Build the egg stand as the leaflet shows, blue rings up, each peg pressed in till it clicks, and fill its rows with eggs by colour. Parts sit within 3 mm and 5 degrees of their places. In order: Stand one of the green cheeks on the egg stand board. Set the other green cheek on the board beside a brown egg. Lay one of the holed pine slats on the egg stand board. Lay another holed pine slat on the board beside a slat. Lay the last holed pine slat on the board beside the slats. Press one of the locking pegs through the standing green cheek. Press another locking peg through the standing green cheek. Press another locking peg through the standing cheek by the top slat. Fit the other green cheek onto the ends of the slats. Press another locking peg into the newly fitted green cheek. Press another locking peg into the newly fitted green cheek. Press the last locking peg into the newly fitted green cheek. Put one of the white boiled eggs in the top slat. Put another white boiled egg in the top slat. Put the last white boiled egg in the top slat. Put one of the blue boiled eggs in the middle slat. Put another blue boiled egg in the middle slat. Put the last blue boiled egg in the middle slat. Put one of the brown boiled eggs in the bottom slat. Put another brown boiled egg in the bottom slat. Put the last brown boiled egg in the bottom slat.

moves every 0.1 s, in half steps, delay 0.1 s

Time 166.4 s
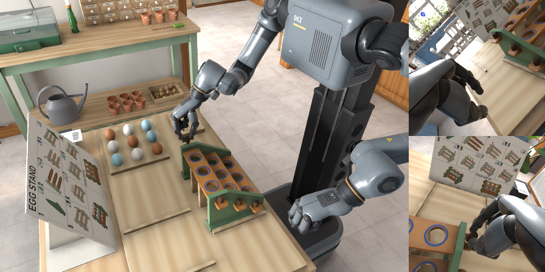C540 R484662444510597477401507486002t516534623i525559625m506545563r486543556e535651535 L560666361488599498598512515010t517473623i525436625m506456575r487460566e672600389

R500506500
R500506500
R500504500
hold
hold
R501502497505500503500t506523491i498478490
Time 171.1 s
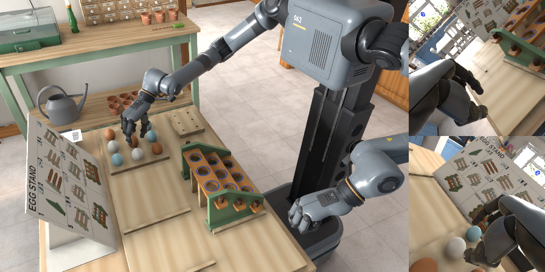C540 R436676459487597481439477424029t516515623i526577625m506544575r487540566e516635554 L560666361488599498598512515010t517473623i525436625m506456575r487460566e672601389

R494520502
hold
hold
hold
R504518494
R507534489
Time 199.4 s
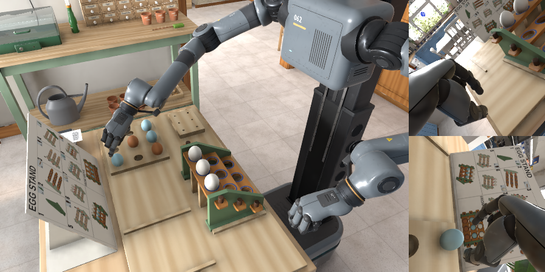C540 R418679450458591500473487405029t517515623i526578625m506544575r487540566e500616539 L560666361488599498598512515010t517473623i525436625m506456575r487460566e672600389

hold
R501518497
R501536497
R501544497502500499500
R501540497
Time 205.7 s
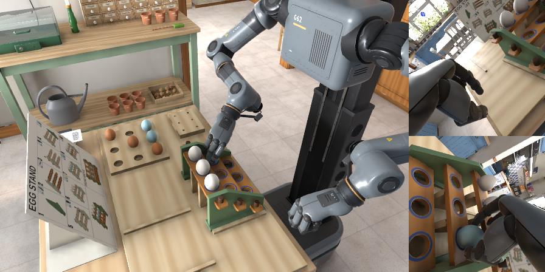C540 R505673434457590498473485405023t517519623i526572625m506545563r486543556e514634547 L560666361488599498598512515010t517473623i525436625m506456575r487460566e672600389

R500500500
R500504500
R500506500
hold
hold
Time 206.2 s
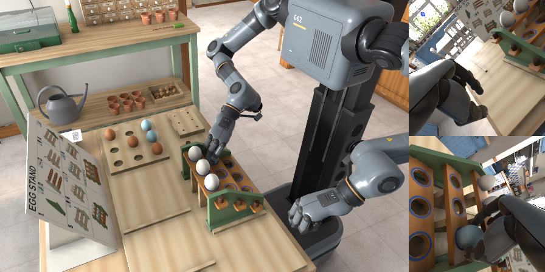C540 R505673434457590498473485405023t517519623i526572625m506545563r486543556e514634547 L560666361488599498598512515010t517473623i525436625m506456575r487460566e672600389

R500504500t501508499i499492498
Rt501503500i500497500
Rt500499500i500501500
Ri500501500
Rt500498500i500502500
Rt500498500i500502500
Rt501496500i501504500
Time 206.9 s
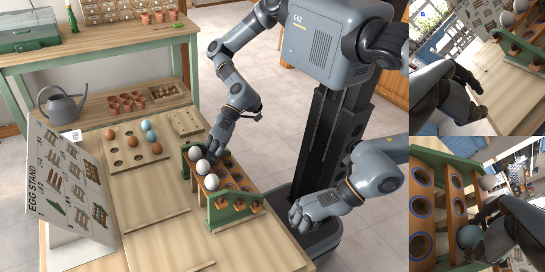C540 R505673434457590498473485405026t516516624i526574625m506545563r486543556e514634547 L560666360488599498598512515010t517473623i525436625m506456575r487460566e672600389

Rt501497500m500500501r500500501
Rt501500500m500499505r500499505
Rt500501500m500498507
R500496500m500499507r500499505
R501478502m500500506r500499505
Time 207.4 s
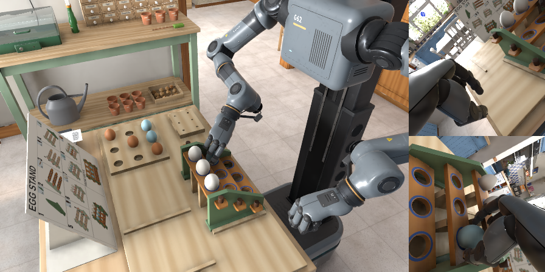C540 R505673434457590498473485405029t517515624i526578625m506543569r487542560e514634547 L560666361488599498598512515010t517473623i525436625m506456575r487460566e672600389

R497458505m500501504r500499505
R489442523499498498500m500501503r500499504e480472522
R475438544i500499500e475458546
R456452565502496499500
R442470579501492497500
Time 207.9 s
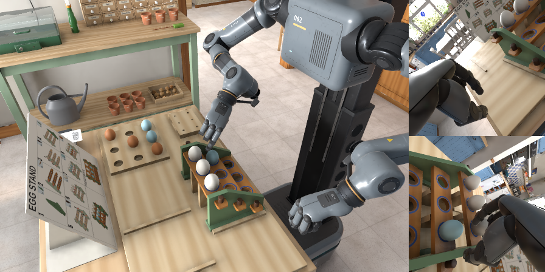C540 R501661440458591497474485405029t517515624i526577625m506544575r487540566e510629552 L560667360488599499598512515010t517473623i525436625m506456575r487460566e672600389

R430484580501492497500
R425492578499494498500
R421500573499494498500
R420504571501492497500
R417510568502494499500
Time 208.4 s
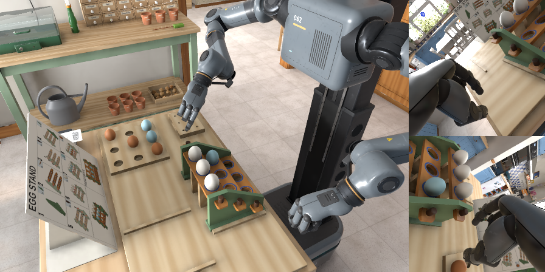C540 R482659461460591495481486403029t517515624i526577625m506544575r487540567e511613575 L560666361488599498598512515010t517473623i525436625m506456575r487460566e672600389

R416516564500494500500
R414528558499494498500
R412536551499494498500
R415544543
R420546537502496499500
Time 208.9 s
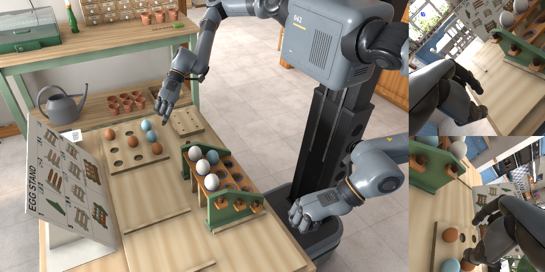C540 R459666477461592493486486402029t517515624i526577625m506544575r487540567e513600583 L560666361488599498598512515010t517473623i525436625m506456575r487460566e672600389

R432546529
R444542523500498500500
R467540515500498500500
R484534508
R495522504
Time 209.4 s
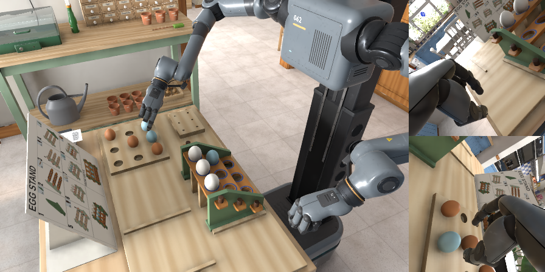C540 R445678483462592492489487401029t517515624i526577625m506544575r487540567e509599579 L559666361488599498598512515010t517473623i525436625m506456575r487460566e672600389

hold
hold
hold
R503516497
R505534496
R503542497
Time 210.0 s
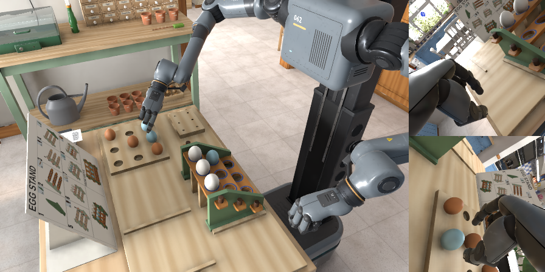C540 R445681483462592492489487401029t517515624i526577625m506544575r487540567e509601578 L560666361488599498598512515010t517473623i525436625m506456575r487460566e672600389

R501540497
R502534499
R502524499
R500512500
hold
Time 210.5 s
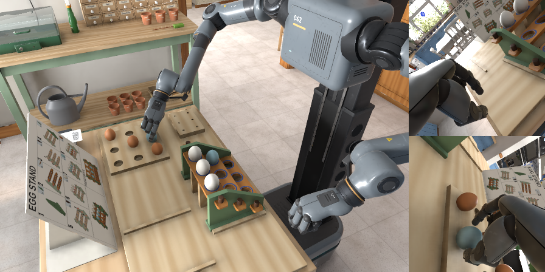C540 R445690482462592492489487401029t517515624i526577625m506544575r487540567e510608576 L559666361488599498598512515010t517473623i525436625m506456575r487460566e672600389

hold
Rt500503500i500496500
Rt500505500i499494500
Rt500505500i499494500
Rt500499500i499493500
Rt500502500i499496499
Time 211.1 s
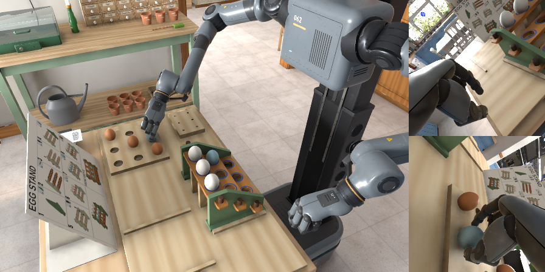C540 R445691482462592492489487401024t517517624i526573625m506544575r487540567e510609575 L560666361488599498598512515010t517473623i525436625m506456575r487460566e672600389

Rt501507499i500493498m500500498r500500498
Rt501512498i499490497m500500497r500500497
Rt501512498m500500497
R500496500t501512498i499489497m500500497r500500497
R502472499i499489498m500500497r500500497
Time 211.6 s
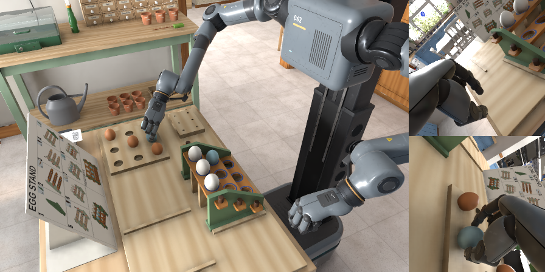C540 R445691482462592492489487401023t516518623i526571625m506544572r487540564e510609575 L560666361488599498598512515010t517473623i525436625m506456575r487460566e672600389

R505444496m500500497r500500497
R523426488m500500497r500500497
R545418477e506464523
R561420469m500500497r500501497e507470521
R568424464
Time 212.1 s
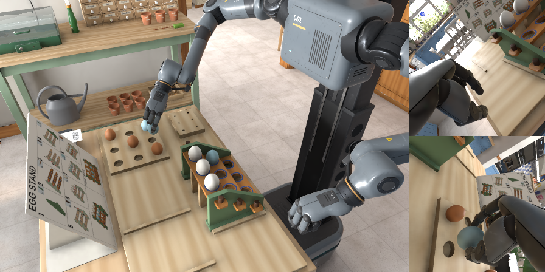C540 R450676480462592492489487401023t516518623i526571625m506544568r487540560e511602580 L559666361488599498598512515010t517473623i525436625m506456575r487460566e672601389

R571428461t503511499m500500497
R573430459r500501499
R575438452498498501500
R578448444
R580462435
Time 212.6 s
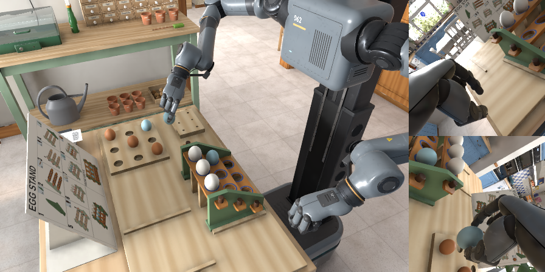C540 R469657469461592492489486402023t517518624i526571625m506544564r487542557e512598582 L560666361488599498598512515010t517473623i525436625m506456575r487460566e672601389

R578474430
R578488425
R577496421e476552428
R577500421e479552418
R574502420498500501500e485552412
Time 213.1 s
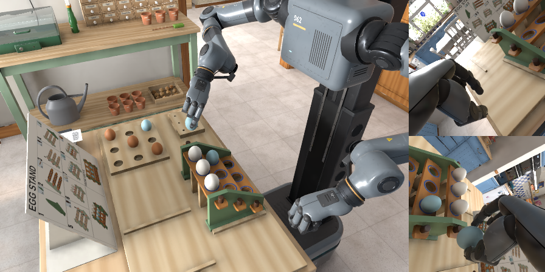C540 R490651450462592491489486402023t517518624i526571625m506544564r487542557e506610568 L560666361488599498598512515010t517473623i525436625m506456575r487460566e672601389

R573512421e494552407
R568522420e502548406
R560538421e510546410
R547550427e516542423
R528560444e518534447
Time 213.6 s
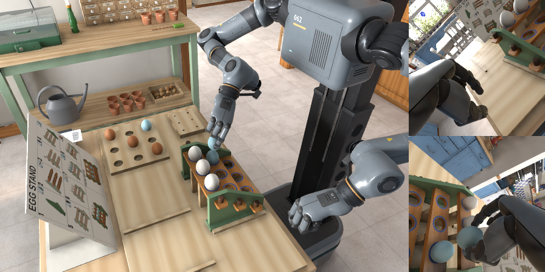C540 R508655429461592491489485402023t517518624i526571625m506544564r487542557e505623543 L560666360488599498598512515010t517473623i525436625m506456575r487460566e672600389

R513562462
R502554480
R495540491
R495522497
hold
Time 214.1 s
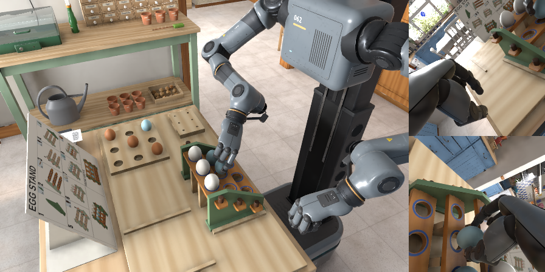C540 R512669419461592491489485402023t517518624i526571625m506544564r487542557e509630534 L560666360488599498598512515010t517473623i525436625m506456575r487460566e672600389

hold
hold
R498506501
R498512501
R500512500
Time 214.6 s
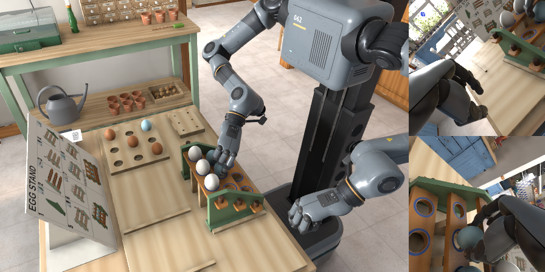C540 R511671419461592490489485402023t517518624i526571625m506544564r487542557e510631535 L560666361488599498598512515010t517473623i525436625m506456575r487460566e672600389

R500508500
R500506500
R500506500
hold
hold
R500500500
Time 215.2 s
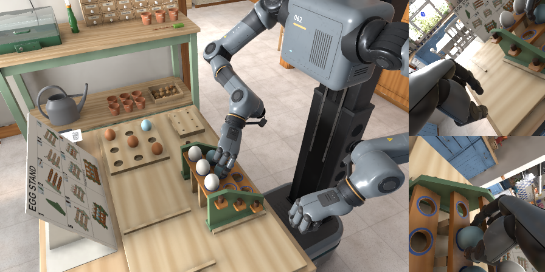C540 R512673419461592490489485402023t516518624i526571625m506544564r487542557e510632535 L560666361488599498598512515010t517473623i525436625m506456575r487460566e672600389

hold
hold
hold
R500500500
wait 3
Rt501511498m500501499r500501499
Rt501505499i500495499
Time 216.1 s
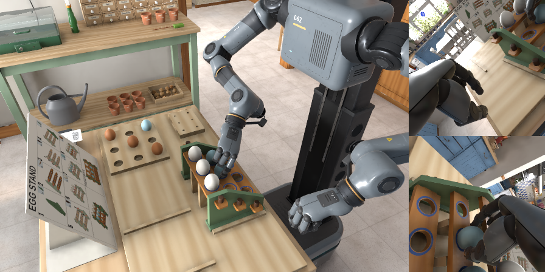C540 R512673419461592490489485402023t516518624i526571625m506544564r487542557e510632535 L560666361488599498598512515010t517473623i525436625m506456575r487460566e672600389

Rt500499500i500501500m500499500r500499500
Rm500499501r500499501
Rt500499500i500502500
Rt500498500i500502500
Rt500497500i500503500
Rt501496500i501505500m500500504r500499504
Rt501499500m500500506r500499505
Rm500500506r500499505
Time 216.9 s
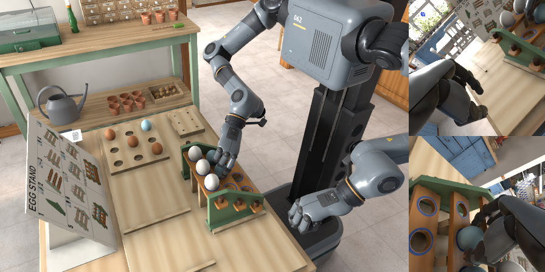C540 R512673419461592490489485402028t516514624i526575625m506544564r487542557e510632535 L560666360488599498598512515010t517473623i525436625m506456575r487460566e672600389

Rt500501500m500500506r500499505
R500488500t500501500m500500505r500499504
R499470503i500499500r500500503
R491452518497502499500r500500502
R480442541496504495500
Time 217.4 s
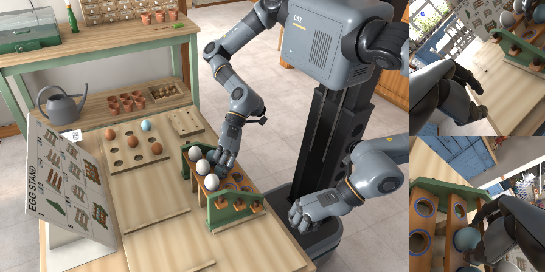C540 R512670419461592490489485402030t517514624i526578625m506544574r487540565e510631535 L560666360488599498598512515010t517473623i525436625m506456575r487460566e672600389

R467444564496504493500
R454456583495506491500
R444470591493506492500e497460604
R439482590493506492500e506454606
R436490587493508492500e515452601
